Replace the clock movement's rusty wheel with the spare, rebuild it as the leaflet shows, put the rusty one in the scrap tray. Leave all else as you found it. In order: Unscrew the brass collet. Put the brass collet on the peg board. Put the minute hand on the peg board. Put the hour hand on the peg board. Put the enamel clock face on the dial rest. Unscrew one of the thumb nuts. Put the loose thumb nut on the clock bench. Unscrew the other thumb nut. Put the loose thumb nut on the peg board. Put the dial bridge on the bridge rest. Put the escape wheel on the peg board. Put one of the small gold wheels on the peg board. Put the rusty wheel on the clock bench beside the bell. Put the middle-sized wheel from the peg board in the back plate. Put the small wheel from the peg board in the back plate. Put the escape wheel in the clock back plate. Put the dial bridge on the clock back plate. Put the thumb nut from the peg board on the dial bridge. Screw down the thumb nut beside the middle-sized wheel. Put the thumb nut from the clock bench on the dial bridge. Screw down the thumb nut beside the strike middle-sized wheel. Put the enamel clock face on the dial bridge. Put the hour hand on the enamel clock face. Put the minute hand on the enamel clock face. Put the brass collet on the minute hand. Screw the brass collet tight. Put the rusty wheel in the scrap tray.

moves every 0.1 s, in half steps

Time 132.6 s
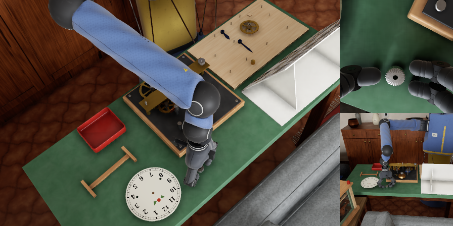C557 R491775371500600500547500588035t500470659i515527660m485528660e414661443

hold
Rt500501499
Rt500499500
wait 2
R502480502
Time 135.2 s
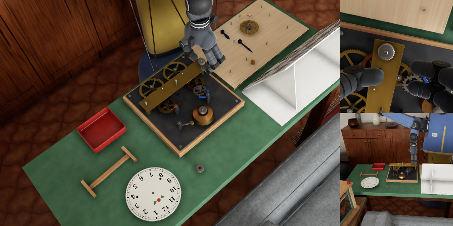C557 R497744457500600499571500430033t500472658i515527660m485527660e393630458

R504524538502518500500
R503536520502508500500
R504536508
R502522504
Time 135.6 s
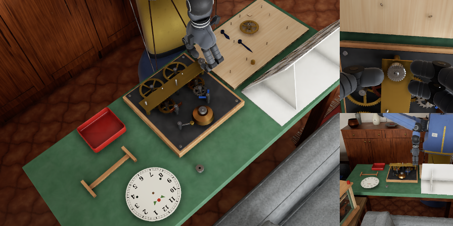C557 R498751462499600500564501423033t500472658i515527660m485527660e395633455

hold
hold
hold
R500498502500498500500t500503500i500497500m500496500
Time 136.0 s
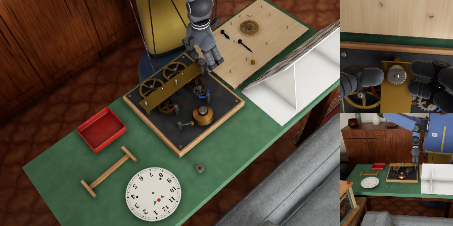C557 R498752462500600500564500424033t500472658i515527660m485527660e395634455

R500500502500496500500t500505500i500495500m500495500
R502498502500494500500m500495500
R502496502500494500500i500495500m500495500
R502496502500496500500t500499500i500495500m500495500
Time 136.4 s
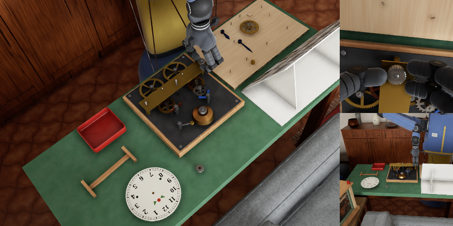C557 R498752462500600501567501426023t500476658i515522660m485522660e395634455

R502498502500496500500t500497500i500495500m500495500
R502498502500494500500i500495500m500495500
R500498504500494500500i500495500m500495500
R500498504498496500500i500495500m500495500
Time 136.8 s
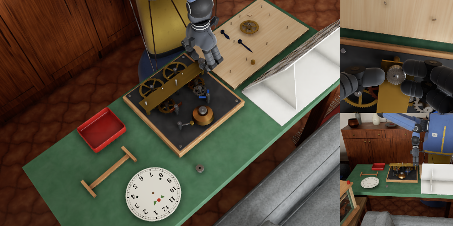C557 R498752462500600501570501429021t500473659i515517660m485516660e395634455

R500498502498488500500t500502500i500499500m500499500e498496502
R500498502500456500500t500504499i500499499m500499499
R500496504500424500500t500506498i500498498m500498498e500492504
R500498504500410500500t500506498i500496498m500496498
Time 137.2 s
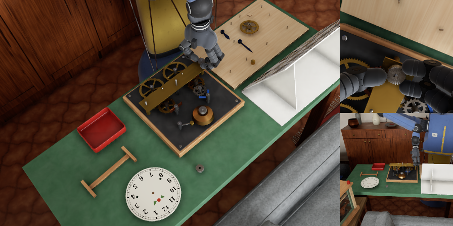C557 R498752461500600500585500447018t500476658i515516660m485515660e396632456

R502496504500406500500e502490504
R502498502500406500500t500505499i500494498m500495498
R500498502500406500500e500490504
R500498504500406500500
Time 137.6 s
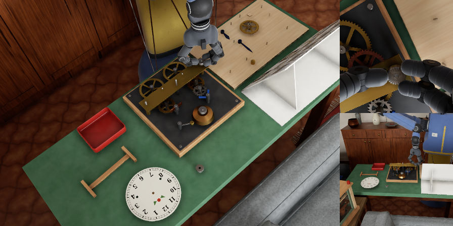C557 R498752461500600500597500525014t500478658i515515660m485514660e396629457

R500498504500406500500e502490506
R500498502500406500500
R500498504500406500500e500490506
R500498504500406500500
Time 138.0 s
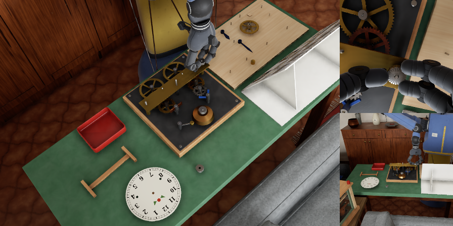C557 R498752462500600500556500583014t500478658i515515660m485514660e397626459

R500498502500406500500e500490504
R500498502500406498500
R500498502500408498500e498490506
R498498502500408500500
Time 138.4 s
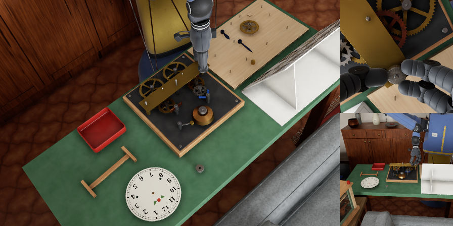C557 R498752462500600500496500600014t500478658i515515660m485514660e398623460

R500498502500406500500
R500498502500406500500e500490506
R498498502500406498500
R500498502500406500500e500490506
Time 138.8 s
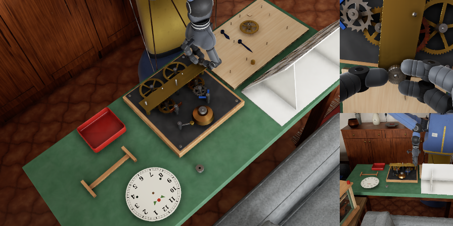C557 R498752462500600500424500565014t500478658i515515660m485514660e399620462

R498498500500406500500
R500498500500406500500e502488506
R500498500500408500500
R500498500500408500500e504488506
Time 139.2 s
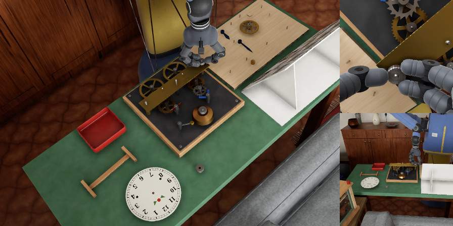C557 R498752462500600500400500499014t500478658i515515660m485514660e400617463

R500498500500406500500
R500498500500406500500e504488508
R500498500502406500500
R500498500500406500500e506488506
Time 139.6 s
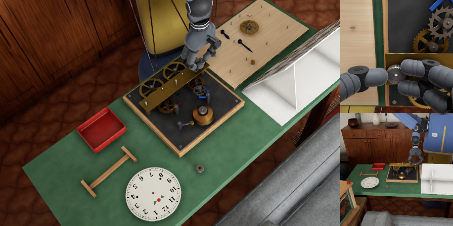C557 R498752462500600500426500433014t500478658i515515660m485513660e402614465

R500498500500406500500
R500498502500408500500e508486508
R502498502500408500500
R502498502500418500500
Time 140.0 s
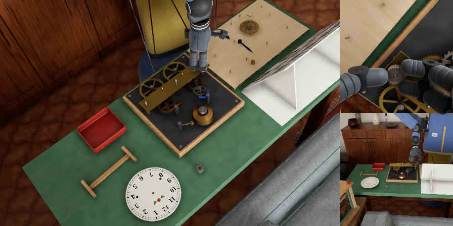C557 R498752462500600500488500401014t500478658i515515660m485513660e404610468

R500498502500454500500
R500498502500486500500
hold
hold
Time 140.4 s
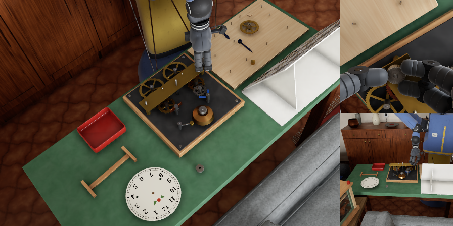C557 R498752462500600501509501400014t500478658i515515660m485513660e404609468

R502498502500504500500t500503499i500497499m500498499
R502498502500506500500t500501500i500499500m500499500e492518490
R502498504500508500500t500499500i500501500m500501500e489526483
R502500504498514500500t500497500i500503500m500502500e485536477
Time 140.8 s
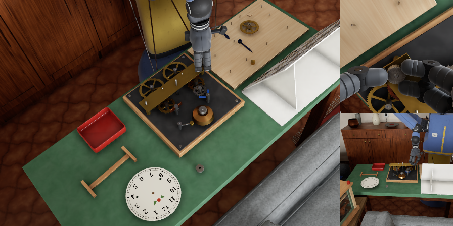C557 R498752462500600501505501400015t500477658i515516661m485514660e402612466

R502500504498544500500t500496500i500504500m500504500e477556467
R502498502500576500500t500494500i500507499m500507499
R502498502500590500500t500497500i500508499m500510499
R504498504500592502500t500501500i500506500m500508500
